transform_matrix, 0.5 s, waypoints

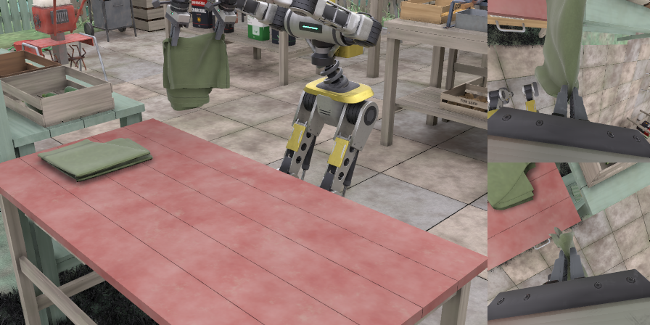R 573 -258 1127, 13 -22 -97, -25 -95 18, 7. L 393 -221 1127, 4 -44 -90, -26 -87 41, 7. Base. Camera 1848 1577 1609, -60 -69 -40, -74 67 -3
right matrix: 0.960 -0.250 0.128 0.573 -0.218 -0.951 -0.220 -0.258 0.177 0.183 -0.967 1.127; gripper: 0.007
left matrix: 0.965 -0.261 0.037 0.393 -0.219 -0.873 -0.436 -0.221 0.146 0.413 -0.899 1.127; gripper: 0.007
base: 0.000 0.000 0.000

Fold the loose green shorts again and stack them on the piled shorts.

right matrix: 0.968 -0.171 0.185 0.594 -0.114 -0.952 -0.284 -0.281 0.225 0.254 -0.941 1.132; gripper: 0.005
left matrix: 0.978 -0.193 0.073 0.410 -0.119 -0.815 -0.567 -0.261 0.169 0.546 -0.821 1.132; gripper: 0.006
